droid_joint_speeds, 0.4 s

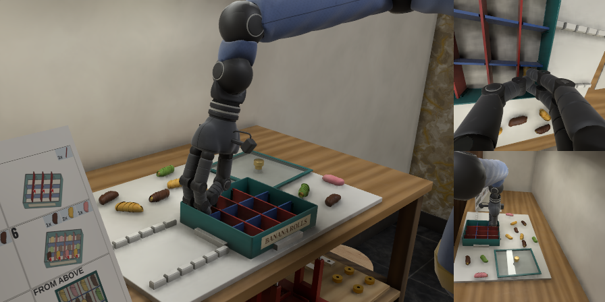R joints 87 31 -100 110 -65 -3 76, 677 8 54, -1 26 -97, -3 97 26, 0, tips 0 -4 175, 15 3 178, -15 3 177. Torso joints 660. Base. Camera -30 718 533, 63 -69 -34, -72 -69 5

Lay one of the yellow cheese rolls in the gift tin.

[0.00, 0.00, 0.00, 0.00, 0.00, 0.00, 0.00, 0.97, 0.000, -0.055, 0.015, 0.000, 0.052, 0.011, 0.000, 0.051, 0.012, -0.001, 0.000, 0.000, 0.000]
